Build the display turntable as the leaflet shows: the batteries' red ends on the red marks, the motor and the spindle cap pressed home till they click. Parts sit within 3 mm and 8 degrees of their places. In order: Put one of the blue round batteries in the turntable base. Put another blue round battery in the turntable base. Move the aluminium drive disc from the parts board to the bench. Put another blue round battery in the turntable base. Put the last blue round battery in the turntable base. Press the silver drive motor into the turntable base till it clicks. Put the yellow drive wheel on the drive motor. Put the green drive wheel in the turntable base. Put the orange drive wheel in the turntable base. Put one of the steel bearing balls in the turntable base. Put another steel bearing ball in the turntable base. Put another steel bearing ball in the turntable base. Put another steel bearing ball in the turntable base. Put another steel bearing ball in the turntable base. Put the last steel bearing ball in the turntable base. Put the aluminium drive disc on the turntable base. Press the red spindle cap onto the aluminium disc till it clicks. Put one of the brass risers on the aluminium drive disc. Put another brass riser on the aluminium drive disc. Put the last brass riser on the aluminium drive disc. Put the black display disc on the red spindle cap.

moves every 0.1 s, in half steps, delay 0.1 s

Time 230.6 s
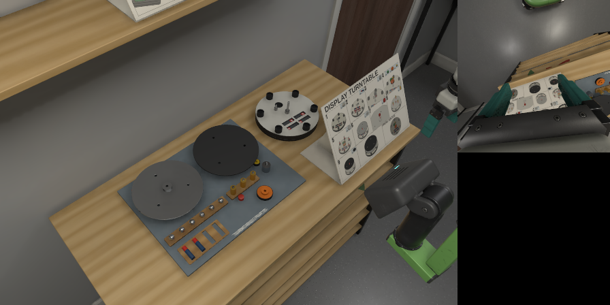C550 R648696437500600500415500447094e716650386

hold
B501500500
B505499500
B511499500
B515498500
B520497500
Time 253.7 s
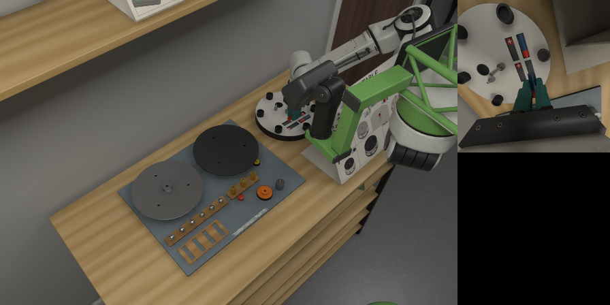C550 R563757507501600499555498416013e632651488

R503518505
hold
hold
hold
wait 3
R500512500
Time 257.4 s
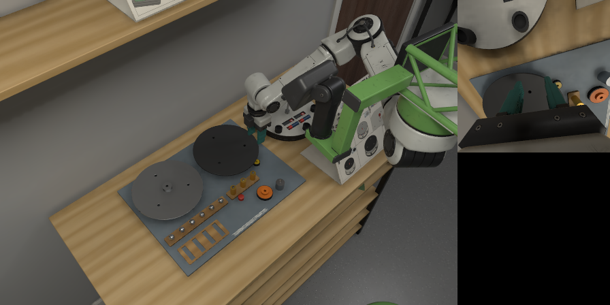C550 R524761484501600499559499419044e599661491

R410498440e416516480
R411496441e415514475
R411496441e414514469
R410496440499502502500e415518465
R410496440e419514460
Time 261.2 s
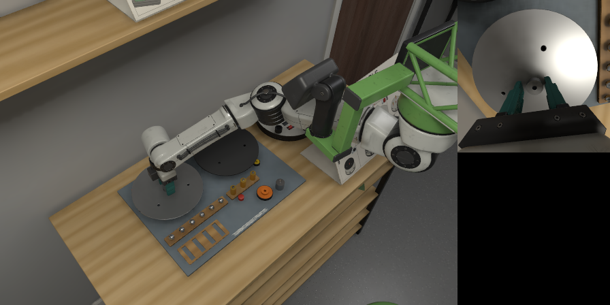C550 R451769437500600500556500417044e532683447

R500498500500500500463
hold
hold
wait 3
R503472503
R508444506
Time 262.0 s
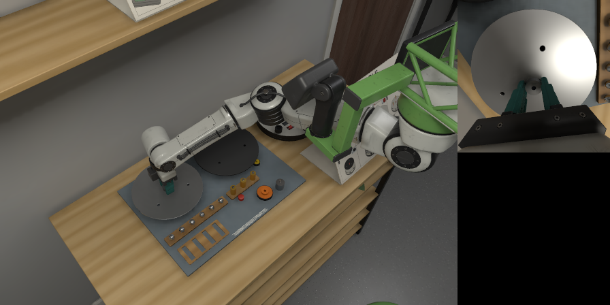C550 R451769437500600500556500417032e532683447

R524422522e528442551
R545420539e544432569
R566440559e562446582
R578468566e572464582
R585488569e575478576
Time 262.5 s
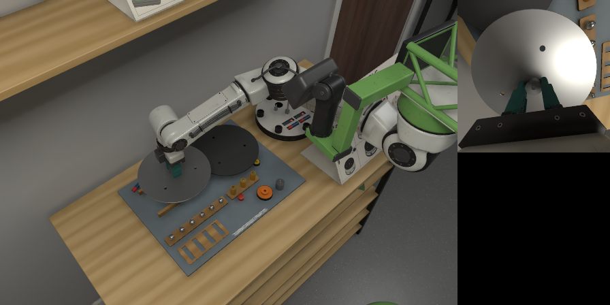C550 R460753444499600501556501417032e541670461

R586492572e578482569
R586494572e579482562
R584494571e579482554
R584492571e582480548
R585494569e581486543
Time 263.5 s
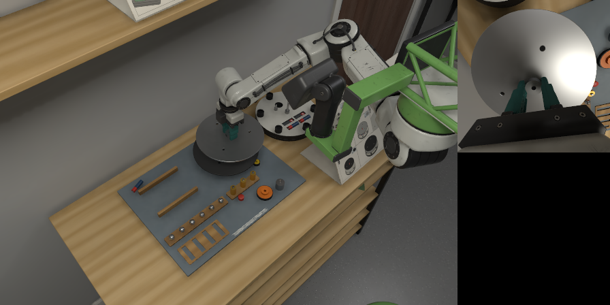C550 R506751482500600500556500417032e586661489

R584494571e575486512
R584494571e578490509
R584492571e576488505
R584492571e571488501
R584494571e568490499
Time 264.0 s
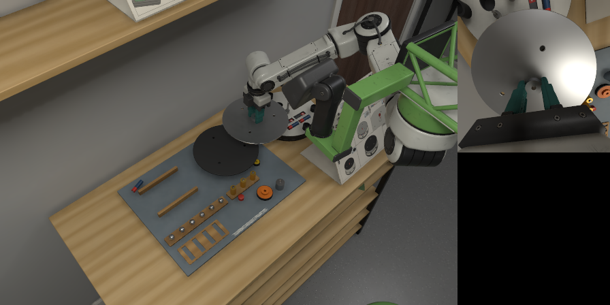C550 R529751501500600500556500417032e608658492

R582494570e565492496
R582494570e561498495
R584494568e558496493
R584492571e553498492
R584492571e545500493
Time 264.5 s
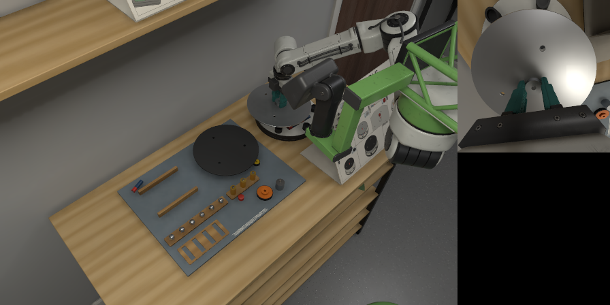C550 R551750520500600500556500417032e625657491

R582492570e543502491
R584492568e536506493
R585494569e531508494
R584492571e525508495
R582492570e522512495
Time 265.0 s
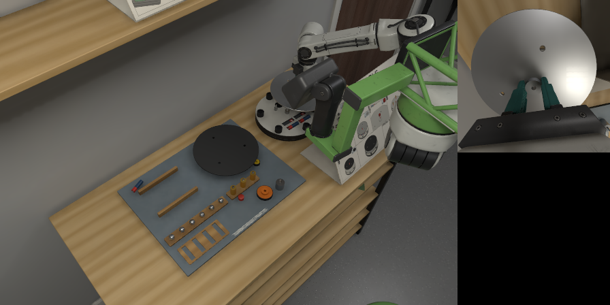C550 R575750539500600500556500417032e636659488

R584492571e515514497
R584494571e506514499
R582496570e499520502
R579506567e489530504
R569534558e477546507
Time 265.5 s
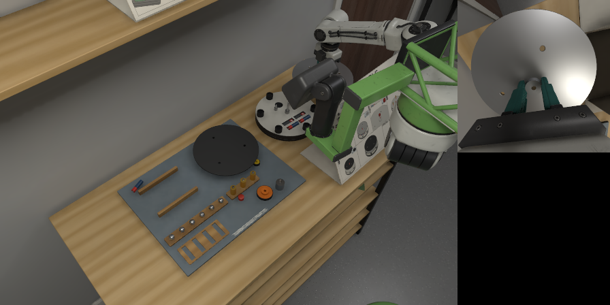C550 R597749558499600500556500417032e639664488

R553558546e464558509
R528560526
R511546509
R502524501
hold
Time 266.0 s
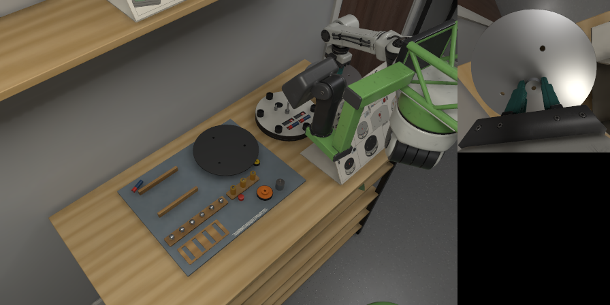C550 R610762568500600500556500417032e632677489

hold
hold
R500518500
R500540500
R498552499
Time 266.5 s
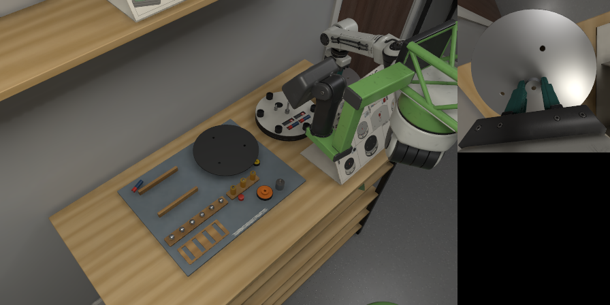C550 R610767568500600500556500417032e631679489

R500544500
R498532499
R500516500
R500504500
hold
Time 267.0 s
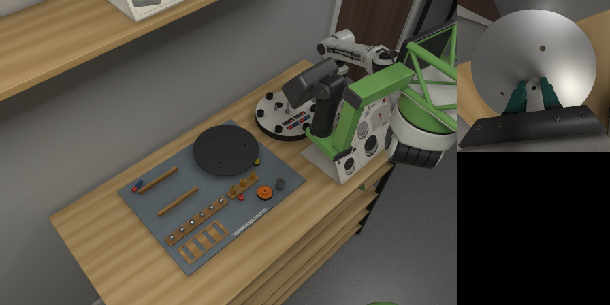C550 R609777568500600500556500417032e625687489

hold
R500500500500500500510
R500500500500500500509
hold
hold
hold
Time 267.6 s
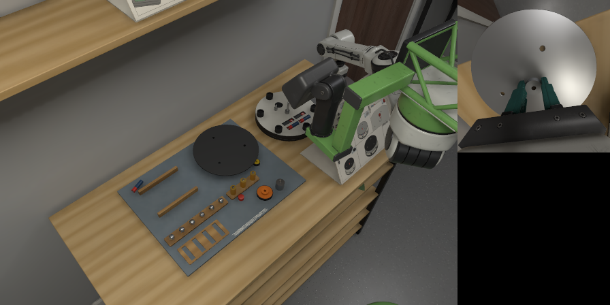C550 R609777568500600500556500417036e625688489

hold
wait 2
R498472499500504500500e517472504
R497442497500510500500
R494416492500522500500
R481408485500532500482
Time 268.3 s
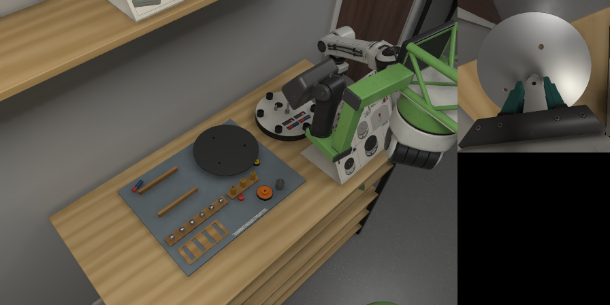C550 R609771568500600500553500415041e629682490

R468418476500538500500e535428495
R455440463499540502500e523436498
R438466449499538502500e515452497
R426484442499538502500e504462498
R415496436499538502500
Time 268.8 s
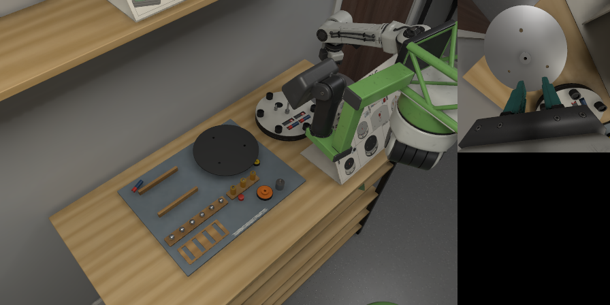C550 R599753560500600501522501402030e637665488

R412498434500536500500
R412498431498536499500e476474504
R412500431499538502500e468478508
R409500431499538502500e468482505
R412500431499536502500e461486507
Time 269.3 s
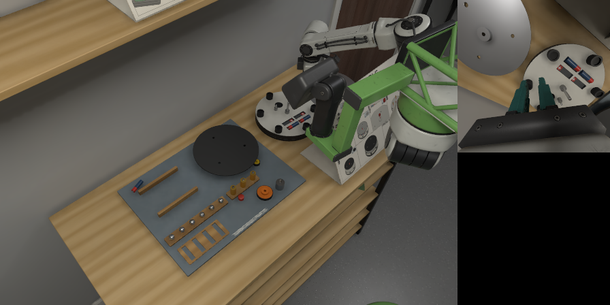C550 R575752543500600500487501401023e633658489

R409498431500536500500e455490507
R411500432500536500500e451492506
R412500431499536502500e442494507
R412500431499538502500e442494505
R412498431500538500500e435498504
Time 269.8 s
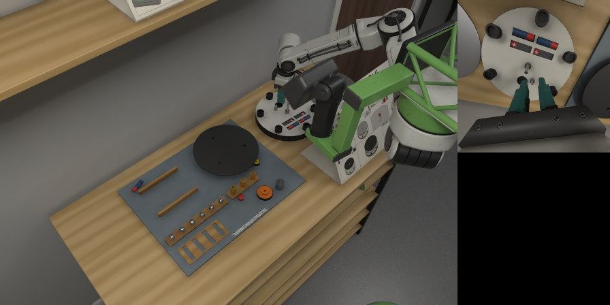C550 R551752524500600500455500411023e620655491

R411498432500536500500e432500501
R411500432499536502500e429502499
R412500431499538502500e429504496
R412500431500540500500e424504492
R412500431500540500500e422504488
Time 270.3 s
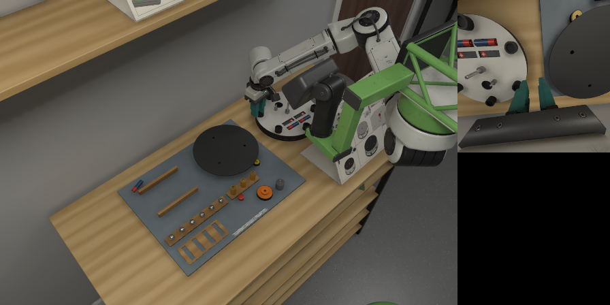C550 R526752506500600500427500432023e602655491

R413500432500538500500e420506484
R413500432499538502500e423508481
R411498432499538502500e421512477
R412498434500538500500e420510471
R412500434500538500500e417512466
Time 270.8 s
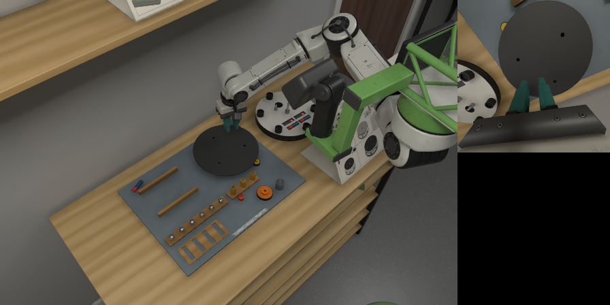C550 R502753488500600500407500463023e580657487

R412500431502540501500e416512460
R412498431502540501500e416514455
R412498434500538500500e422516450
R412500434499538502500e423520445
R413502432499538502500e420520437
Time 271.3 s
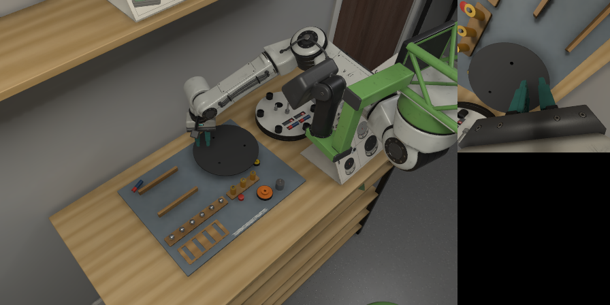C550 R478753470500600500400500498023e557661475

R417506435502538501500
R423516440502538501500
R440534454500538500500
R458550469500536500500
R477552484502528501500e476536463
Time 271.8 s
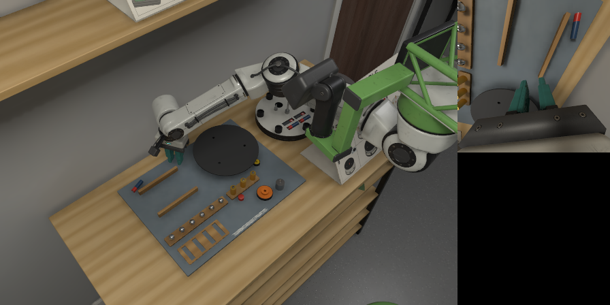C550 R457757454500600500406501534023e538669457

R491542492502520501500e485526477
R497522497e499512492
R500508500e503504500
Re503498503
hold
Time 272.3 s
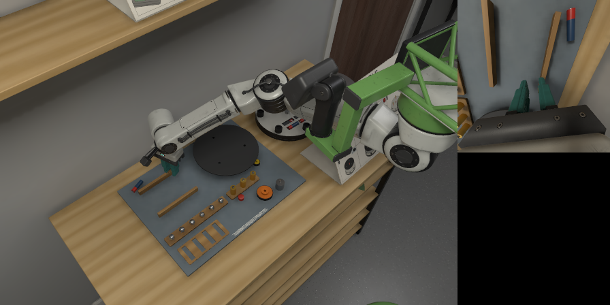C550 R453766451500600500413500549023e534676451

B501501500
B503509500
B507523500
B512536499
B514543499
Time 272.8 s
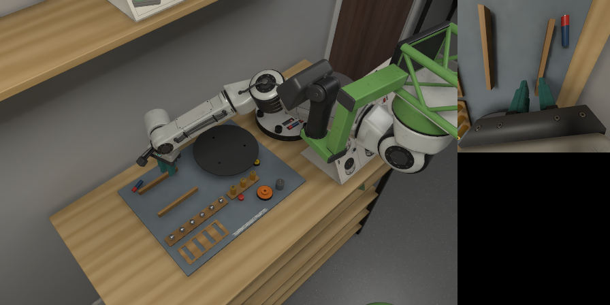C550 R448766450500600500412500548023e529676450

R500500500500502500500 B514544499
B512538499
B509527500
B504513500
R502498501
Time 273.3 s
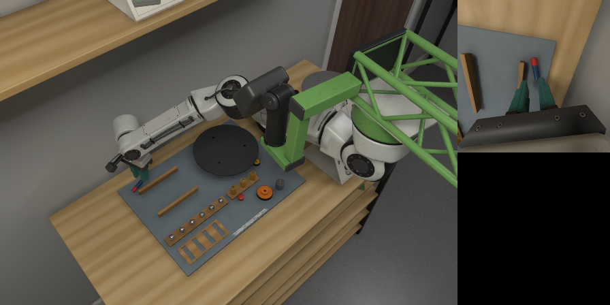C550 R427766445500600500413500549023e508676446

hold
hold
hold
hold
hold
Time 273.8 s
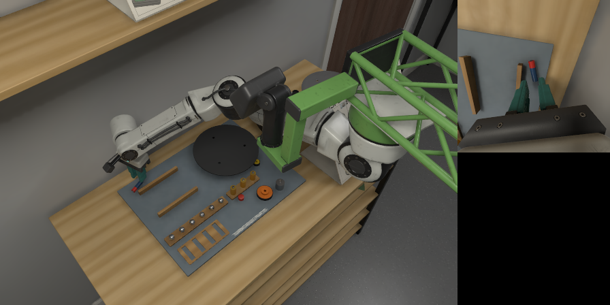C550 R426766445500600500413500549023e507676445

R499510502
R497522503500498500500
R497530500
R498528499
R498528499
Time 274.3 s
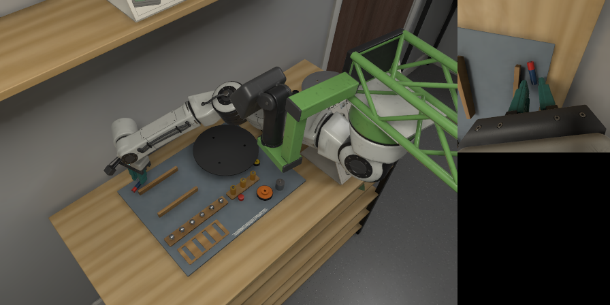C550 R426771445500600500413500549023e506679444

R500524500
R502514501
R502504501
hold
R501500498500500500478
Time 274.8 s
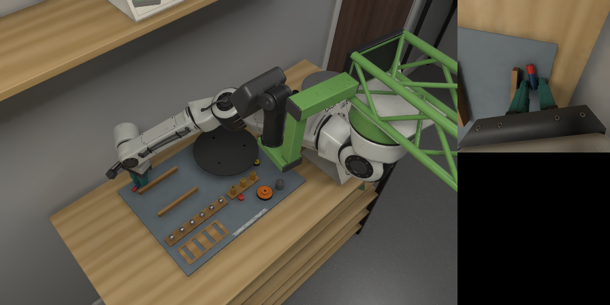C550 R426775446500600500413500549023e506683442

hold
R500498500
hold
hold
hold
hold
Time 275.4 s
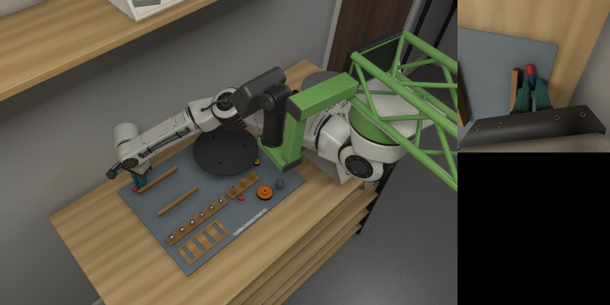C550 R426775446500600500413500549013e506683442

hold
hold
hold
R498500499
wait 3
R501476498
R503454500500496500500
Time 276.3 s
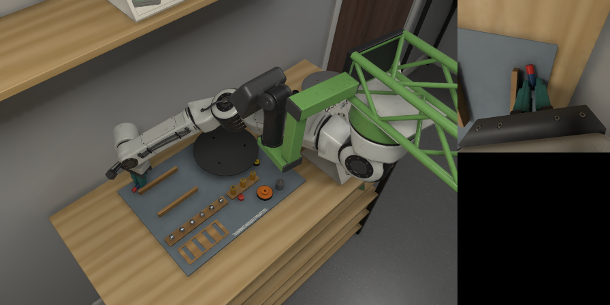C550 R426775445500600500413500549013e506683441

R512450507500482500500e515454530
R526462513500468500500
R548468526500462500500
R566476536498462499500
R577482542498462499500e561466570
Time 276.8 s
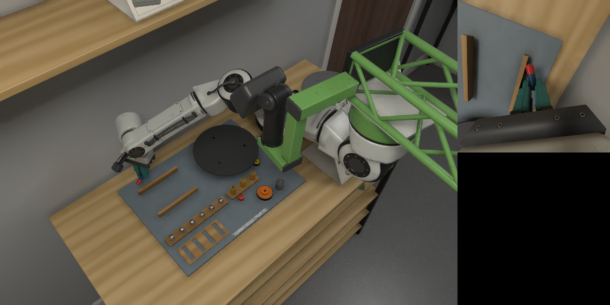C550 R432764448499600501405499530013e512673452

R578488540498462499500e562468563
R577490542500462500500e564472557
R577492542500462500500e564478552
R575492540501462498500e564476544
R575492540498462499500e567478541
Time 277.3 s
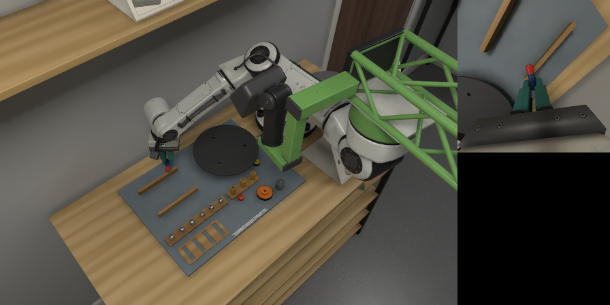C550 R452761459499600500400499494013e530665469

R574492539498462499500e565482537
R575494540500462500500e568482534
R575492540501462498500e569480530
R575492540501462498500e567480526
R574492539500462500500e569478523
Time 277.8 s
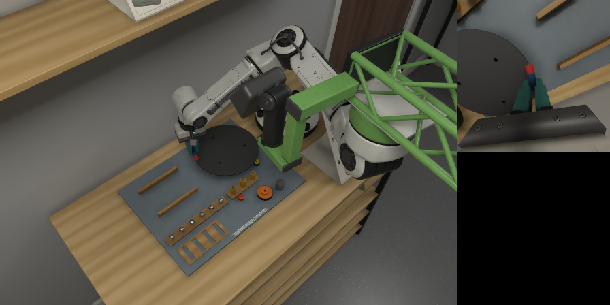C550 R473759470500600500409500459013e548659478

R574492539498462499500e567478518
R575492540498462499500
R575492540500462500500
R575492540500460500500
R574490539501460498500e563476505
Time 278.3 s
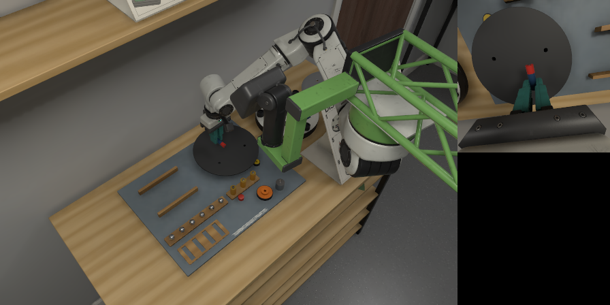C550 R493757481499600500429500429013e568654483

R574492539501462498500e563476502
R574492539500462500500e564482500
R574492539498462499500e565486499
R574492539498462499500e562486496
R574492539500462500500e559486494
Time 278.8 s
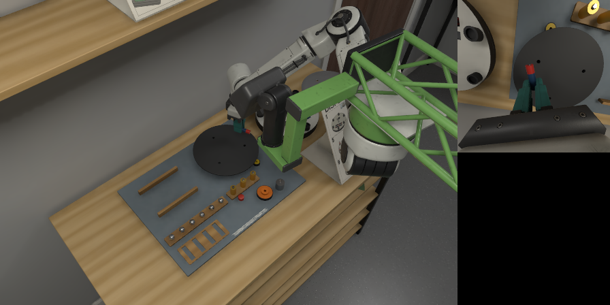C550 R514755491500600500459500409013e586649484

R574492539501462498500e559484491
R574492539501462498500e557488490
R574492539500460500500e568502489
R573492541500460500500e574516488
R573492541500462500500
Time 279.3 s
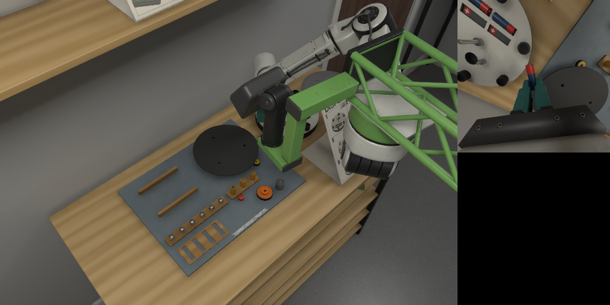C550 R534753502500600500495500400013e603647481

R574492539500462500500
R574492539500462500500
R578492543501462498500e546492481
R583494544501462498500e545492480
R574500539500462500500e539502483
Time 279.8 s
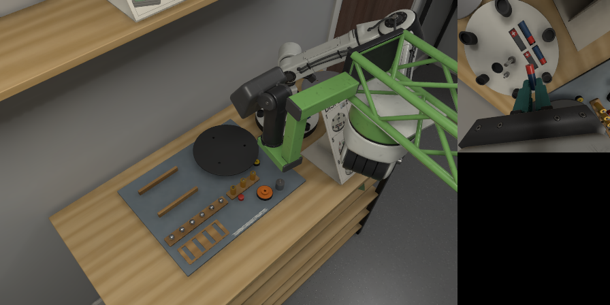C550 R554751513500600500530500405013e619648477

R559510532500462500500e530512488
R538520520501466498500e517516495
R518530509501474498500e506522502
R506538502e501528506
R502538501500496500500e498526506
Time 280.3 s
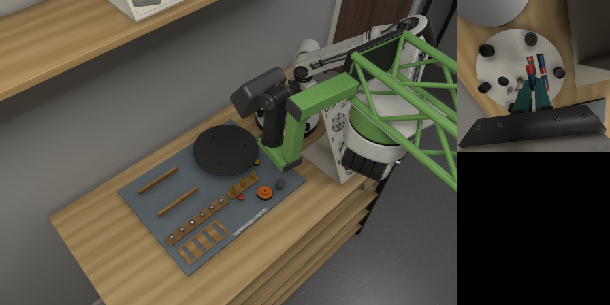C550 R568755520500600500559500419013e625651474

R500522500e496516505
Re499506502
hold
hold
hold
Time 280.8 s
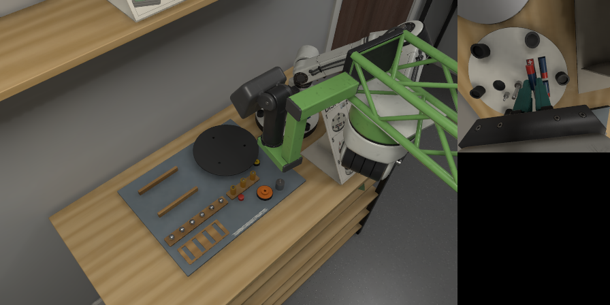C550 R568760520500600500560500420013e625655475

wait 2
R500512500
R498524499
R497534500
R497534500e493520505
R500528500e493518505
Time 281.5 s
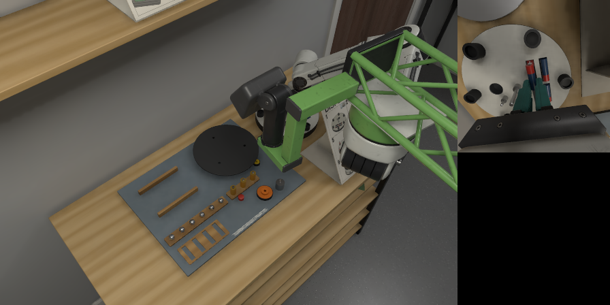C550 R568766520500600500560500420013e624658476

R500520500e499512502
R500514500e500506500
R500510500
hold
hold
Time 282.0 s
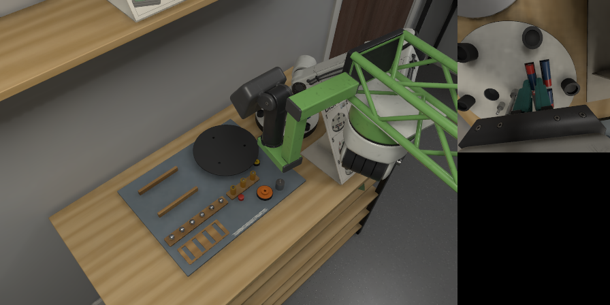C550 R568770520500600500560500420013e623662477

R500502500500500500510
R500502500500500500505
hold
hold
hold
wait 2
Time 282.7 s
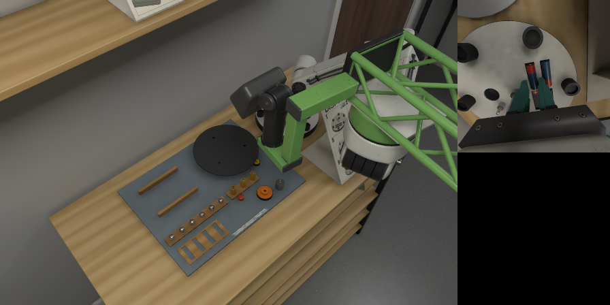C550 R568770520500600500560500420018e623662477

hold
R500476500
R500450500
R500430500
R495428496e506448489
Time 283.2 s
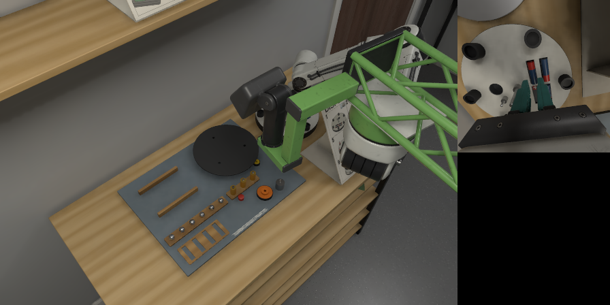C550 R568763520500600500560500420018e624658476

R472434487500498500500e491450495
R443450475499494502500e472464506
R418482465e459488516
R405512459500496500540e443512526
R399528457500496500540e432526530
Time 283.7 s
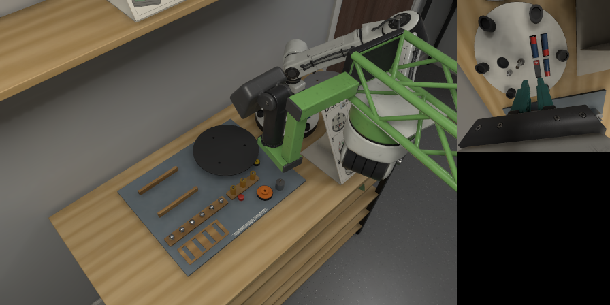C550 R554752514500600500562500422018e620648476

R400530458500496500540e429528527
R403536458500496500540e426532525
R412542460500496500539e428540522
R437544472500496500500e447536514
R466540485
